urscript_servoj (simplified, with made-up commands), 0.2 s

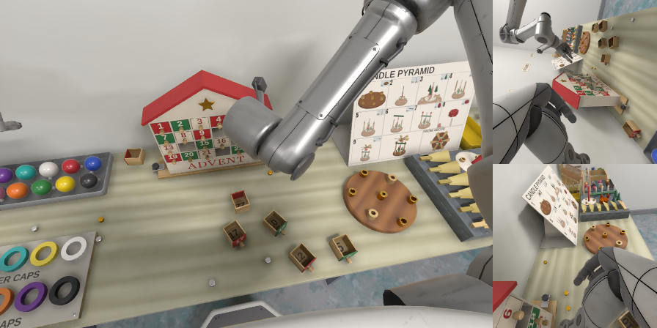R joints 105 43 -117 143 67 -89 -117, 513 -153 211, 63 12 -77, -21 -92 -32, 38, tips 12 13 134, 16 88 135, 6 47 80, -11 44 71. L joints 101 110 -123 113 -16 36 37, 537 398 340, 68 -10 -72, 12 99 -3, 34, tips 13 -16 134, 16 -85 136, 7 -47 80, -11 -43 71. Torso joints 749. Base. Camera 128 -11 660, 59 -11 -80, -18 -98 0
right: servoj([1.8254, 0.7536, -2.0346, 2.4967, 1.1700, -1.5474, -2.0477])
right: rq_move(162)
right: set_thumb([0.012, 0.013, 0.134])
right: set_index([0.016, 0.088, 0.135])
right: set_middle([0.006, 0.047, 0.080])
right: set_ring([-0.011, 0.044, 0.071])
left: servoj([1.7644, 1.9198, -2.1452, 1.9695, -0.2725, 0.6225, 0.6404])
left: rq_move(170)
left: set_thumb([0.013, -0.016, 0.134])
left: set_index([0.016, -0.085, 0.136])
left: set_middle([0.007, -0.047, 0.080])
left: set_ring([-0.011, -0.043, 0.071])
set_torso([0.749])
set_base([0.000, 0.000, 0.0000])

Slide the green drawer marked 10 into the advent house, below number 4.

right: servoj([1.7243, 0.8471, -2.0313, 2.4967, 1.0038, -1.3574, -1.7809])
right: rq_move(161)
right: set_thumb([0.013, 0.013, 0.134])
right: set_middle([0.007, 0.047, 0.080])
left: servoj([1.7674, 1.9218, -2.1422, 1.9679, -0.2783, 0.6267, 0.6486])
left: set_thumb([0.013, -0.015, 0.134])
left: set_ring([-0.010, -0.044, 0.071])
set_torso([0.748])
set_base([0.000, 0.000, 0.0003])
